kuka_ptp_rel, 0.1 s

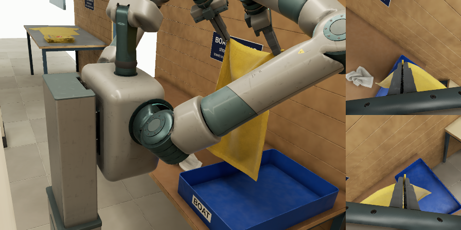R joints 136 34 -78 116 -81 101 -52, 510 -133 1438, 67 1 -75, -52 -71 -47, 4. L joints 135 34 -79 117 98 -100 129, 511 124 1430, 67 0 -74, 52 -71 47, 3. Torso joints 744. Base. Camera -271 -823 1611, 48 78 -40, 87 -49 8

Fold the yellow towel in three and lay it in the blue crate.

R: PTP_REL {A1 -0.05, A2 -0.01, A3 -0.03, A4 -0.05, A5 -0.05, A6 -0.02, A7 -0.05}
R: GRIP(0.0)
L: PTP_REL {A1 -0.05, A2 0.00, A3 -0.03, A4 -0.04, A5 -0.05, A6 0.02, A7 -0.05}
L: GRIP(0.3)
SET_base({forward -5.7, left -17.8, turn_left -0.01})
